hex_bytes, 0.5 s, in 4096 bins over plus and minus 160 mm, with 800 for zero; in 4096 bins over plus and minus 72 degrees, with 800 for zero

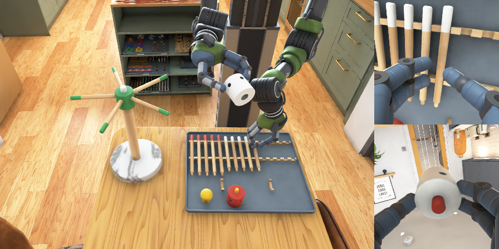R 104 383 535, 44 13 -89, 90 -7 43, 42, tips 0 -29 144, 12 30 146, -12 30 146. L 252 752 688, -23 97 0, 97 23 -1, 13, tips 0 16 145, 12 -14 146, -12 -14 147. Base. Camera 1762, 0 69 72, 100 0 0

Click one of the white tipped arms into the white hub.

7BC7FC7E17F87E1808C868008008008008008008008008007FF80A808800800800E5D800800800800800800800800800800800800
